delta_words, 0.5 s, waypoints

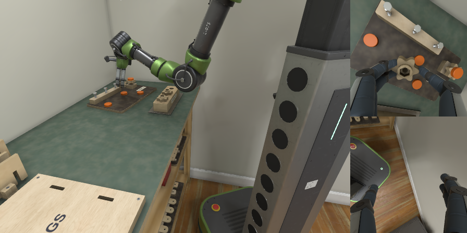R 543 474 899, 0 92 39, 40 -36 84, 126, tips 0 -75 146, 12 74 147, -12 74 147. L -281 319 1000, -21 97 16, -5 -17 98, 41, tips 0 28 144, 12 -30 146, -12 -30 146. Base. Camera 1241, 0 47 89, 100 0 0

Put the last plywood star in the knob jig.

R right 0 tipaway 0 L right 211 up 17 away 36 tipnear 1 cw 15 tipright 2 close 15t500491498i500508498m500508499 B500500500
